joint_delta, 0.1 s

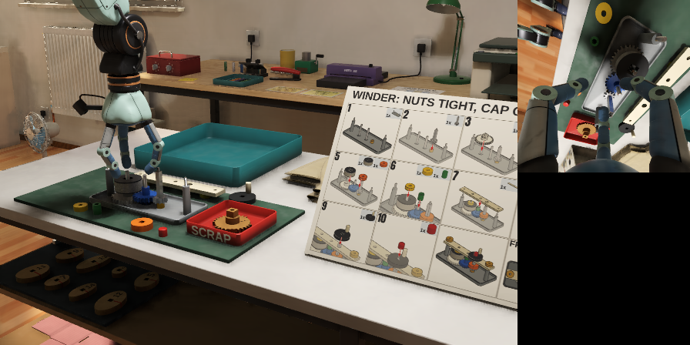R joints 0 29 109 1 34 5, 455 3 102, 0 1 -100, 100 -9 0, 54, tips 0 -34 146, 31 18 146, -31 18 146. Torso joints 276. Base. Camera -369 -826 460, 80 52 -31, 54 -84 -1

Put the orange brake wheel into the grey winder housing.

R544508551505444479493t500504499i494497499m505497499
